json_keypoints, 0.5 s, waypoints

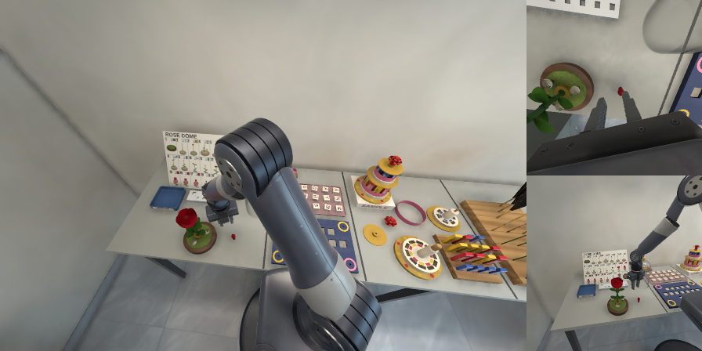R 334 346 122, 0 0 -100, 40 -92 0, 31. Base. Head 6 50. Camera 17 163 824, 64 6 -77, 10 -100 0
{"arm": {"points": [334.0, 345.8, 242.3, 323.5, 368.7, 122.3, 343.8, 322.5, 122.3]}, "base": [0.0, 0.0, 0.000], "head": [0.099, 0.878]}

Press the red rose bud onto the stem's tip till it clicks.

{"arm": {"points": [325.8, 332.1, 195.6, 313.4, 354.7, 75.7, 338.2, 310.7, 75.5]}, "base": [-0.1, 0.2, 0.000]}
